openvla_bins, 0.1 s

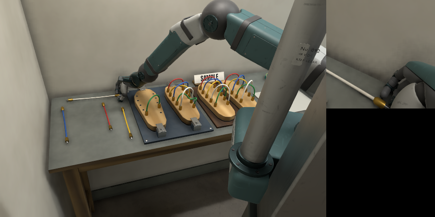R -200 -48 1063, -47 76 45, -32 -62 72, 12, tips 18 28 106, 18 66 108, 6 44 74. Base. Camera 612, 6 -79 -61

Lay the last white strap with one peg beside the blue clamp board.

128 128 128 128 128 128 16 128 128 128 128 128 128 128 128 128 128 128 128
